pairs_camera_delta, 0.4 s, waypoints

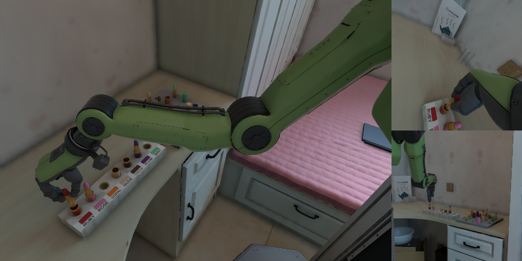R -288 141 553, -7 74 67, -97 12 -23, 7, tips 15 36 124, 23 59 126, 6 57 126, -10 43 56. Camera 601, 6 -74 -67

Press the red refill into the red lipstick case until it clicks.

position x=+0 y=+3 z=+1 rotation rx=+0.1 ry=+0.0 rz=-0.2 grip=-7 thumb thumb_x=+1 thumb_y=+7 thumb_z=-2 index index_x=-1 index_y=-4 index_z=-1 middle middle_x=+0 middle_y=-4 middle_z=-2 ring ring_x=+0 ring_y=+0 ring_z=+0
